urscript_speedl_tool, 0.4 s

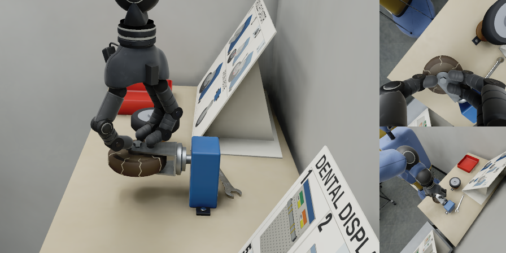R -73 394 842, 0 100 1, 77 -1 64, 18, tips 0 -21 158, 15 20 160, -15 19 160. Base. Camera 494, 2 39 92, 100 -4 0

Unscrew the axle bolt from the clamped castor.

speedl(in_tool([0.000, 0.000, 0.000, 0.00, 0.00, 0.02]), a=5)
rq_move(242)
set_thumb([0.000, 0.015, -0.001])
set_index([0.000, -0.013, 0.000])
set_middle([0.000, -0.013, 0.000])
set_base([0.000, 0.000, 0.000])
